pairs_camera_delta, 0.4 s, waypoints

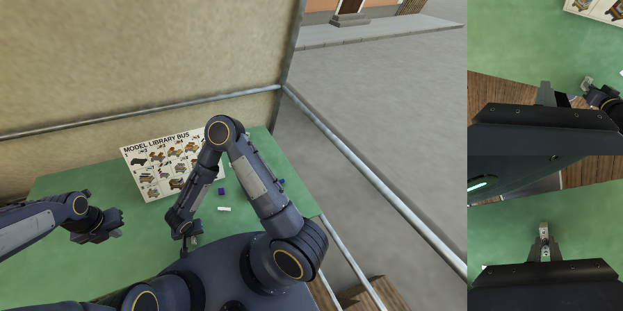R -175 340 706, 0 62 79, -97 19 -15, 15. L -385 258 548, 0 62 78, 88 -38 30, 0. Base. Camera 805, 0 -62 -79

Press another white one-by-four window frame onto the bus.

R: position x=+9 y=-20 z=-14 rotation rx=+0.0 ry=+1.9 rz=+2.3 grip=-15 | base forward=+0 left=+0 turn_left=+0.0
